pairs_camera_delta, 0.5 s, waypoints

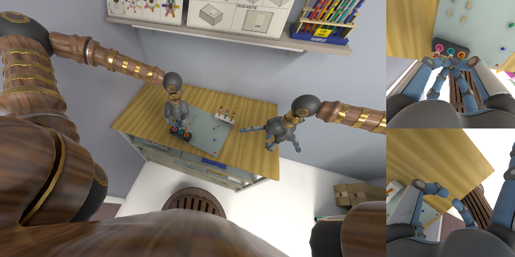R 403 72 700, 0 54 84, -40 77 -50, 18, tips 0 -19 163, 146 0 157, 0 19 163, -146 0 158. L -84 -34 760, 0 54 84, 82 -48 31, 8, tips 0 14 178, 14 0 177, 0 -14 178, -14 0 178. Base. Camera 1619, 0 -54 -84

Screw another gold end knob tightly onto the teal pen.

R: position x=+0 y=+0 z=+0 rotation rx=+0.0 ry=+0.1 rz=-0.1 thumb thumb_x=+0 thumb_y=+0 thumb_z=+0 index index_x=+0 index_y=+0 index_z=+0 middle middle_x=+0 middle_y=+0 middle_z=+0 ring ring_x=+1 ring_y=+0 ring_z=+1 | L: position x=+0 y=-1 z=+0 grip=-8 thumb thumb_x=+0 thumb_y=-1 thumb_z=+0 index index_x=-1 index_y=+0 index_z=+0 middle middle_x=+0 middle_y=+1 middle_z=+0 ring ring_x=+1 ring_y=+0 ring_z=+0 | base forward=+0 left=+1 turn_left=+0.0
